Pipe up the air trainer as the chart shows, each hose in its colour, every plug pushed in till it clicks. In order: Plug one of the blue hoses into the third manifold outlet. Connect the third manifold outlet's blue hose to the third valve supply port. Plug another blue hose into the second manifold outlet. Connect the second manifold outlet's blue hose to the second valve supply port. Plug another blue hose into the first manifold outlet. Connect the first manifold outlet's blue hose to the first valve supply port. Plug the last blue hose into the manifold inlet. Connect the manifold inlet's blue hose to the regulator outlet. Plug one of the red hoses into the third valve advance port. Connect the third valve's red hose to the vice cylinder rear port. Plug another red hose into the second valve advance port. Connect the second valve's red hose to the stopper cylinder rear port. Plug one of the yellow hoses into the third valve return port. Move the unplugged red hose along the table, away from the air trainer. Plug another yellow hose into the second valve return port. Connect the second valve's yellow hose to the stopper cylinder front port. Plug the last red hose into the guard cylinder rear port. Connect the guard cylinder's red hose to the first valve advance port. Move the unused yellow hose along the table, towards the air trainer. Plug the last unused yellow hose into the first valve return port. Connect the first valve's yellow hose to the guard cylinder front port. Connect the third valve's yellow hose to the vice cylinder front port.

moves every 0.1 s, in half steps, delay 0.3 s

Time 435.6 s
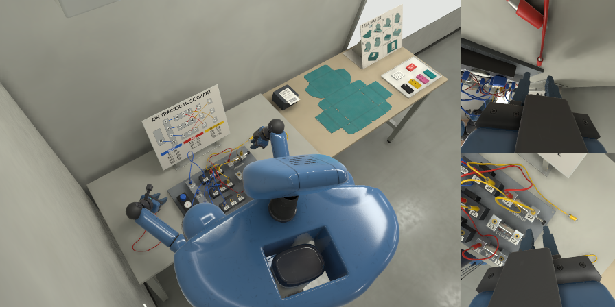C558 R549855491462591519516487598022e589842413 L436882426535572560413501549033e483850348

R571470448529498503500
R584492437522498500500
R584504431514496497500
R581510434505494495500
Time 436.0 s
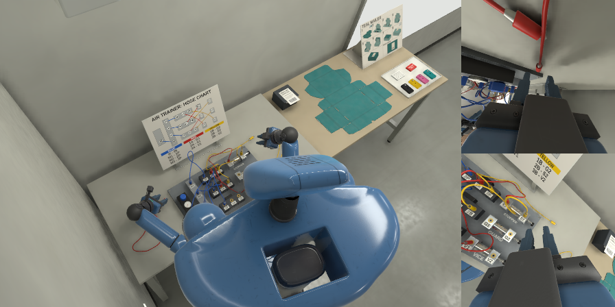C558 R557839486452577543516460590022e595847402 L436885426535572560413501549033e483850347

R569512444499494496500
R554512455495496497500
R541508468
R530504478
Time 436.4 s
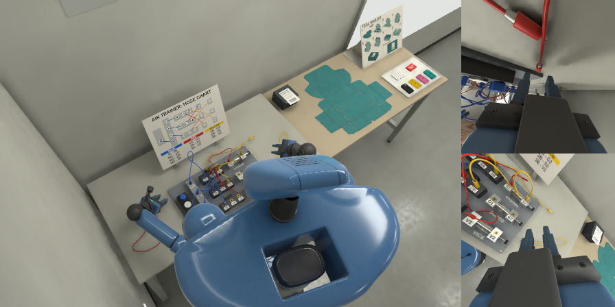C558 R575839471452572550512449585022e600851384 L436885426535572560413501549033e483850347

R520504486
R510504490
hold
hold
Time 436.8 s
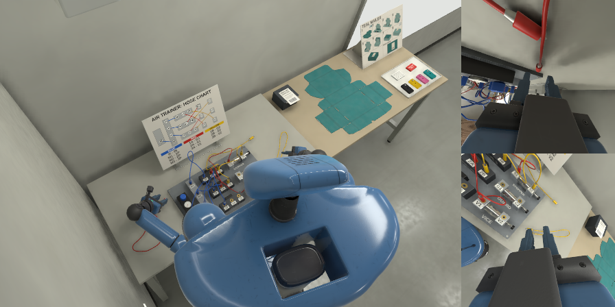C558 R585840464452574548510450586022e601852378 L436885426535572560413501549033e483850347

hold
L500502500504498497490
L502504500509496496500
L502506500513494493500
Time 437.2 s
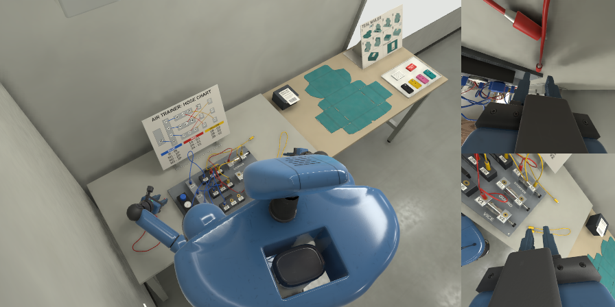C558 R586841462452574548510451586022e601852377 L436885426535572560413501549033e483850347

L502508502515492493500
L502508502513494493500
L502508500507496495500
L500510500
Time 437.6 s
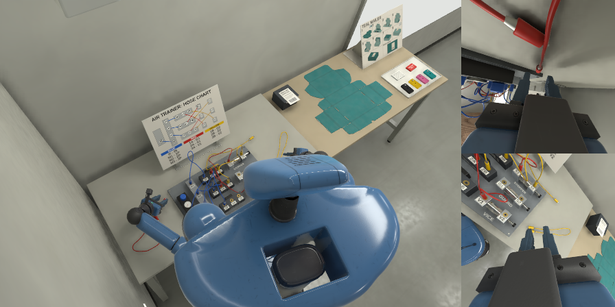C558 R586841462452574548510451586022e601852377 L437886426535566566411501546028e484850346

L500512500
L500510500
L500510500
L500510500
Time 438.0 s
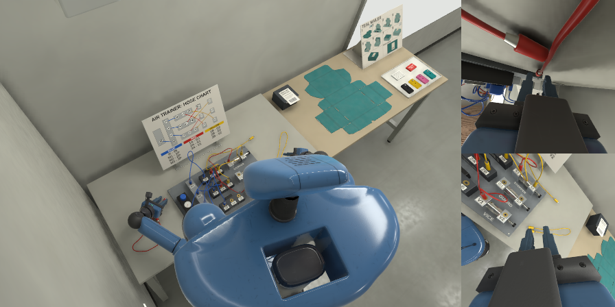C558 R586841463452574548510451586022e601852377 L437888426535562570410501544023e485851345

hold
hold
L500502500500500500477
hold
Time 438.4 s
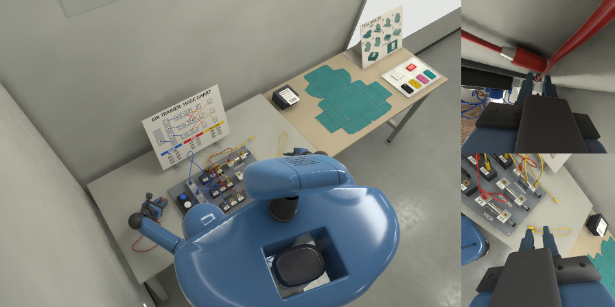C558 R586841462452574548510451586022e601852377 L437890426535562570410501544023e485851345

hold
L502502500500500500500
hold
hold
hold
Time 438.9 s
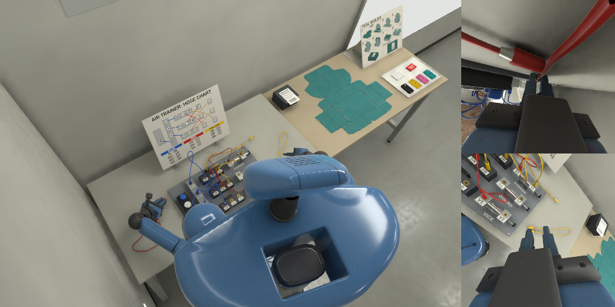C558 R586841462452574548510451586022e601852377 L437890426535561571410501544012e485851345

hold
L500494498
L499482496
L497462494
R502498500 L496442491502500502500
L494414489511500506500
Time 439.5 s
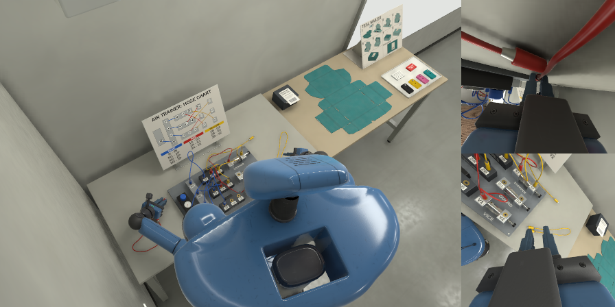C558 R586841462452574548510451586022e601852377 L437890426535561571410501544012e486851345

L493392485522500510500
L496378480532502510500
L500368478538502509500
L502362477542504508500
